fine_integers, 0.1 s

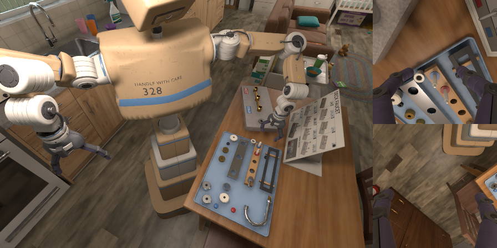R 296 -336 1163, 0 0 -100, 0 100 0, 126, tips 0 -74 146, 0 74 147. L 237 510 854, 0 0 -100, 97 26 0, 68, tips 0 43 146, 0 -42 147. Base. Camera 663 -113 1663, -62 20 -76, 33 94 -2
29607,-33628,116335,10,-31401,51,12610,0,-7443,14610,0,7370,14671,23743,50963,85399,19144,24888,11,6830,0,4274,14558,0,-4216,14660,0,0,0

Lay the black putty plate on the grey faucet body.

29619,-33635,116329,6,-31400,35,12610,0,-7436,14613,0,7360,14675,28254,48869,85334,17136,26318,-7,6848,0,4236,14556,0,-4217,14666,-2,7,2
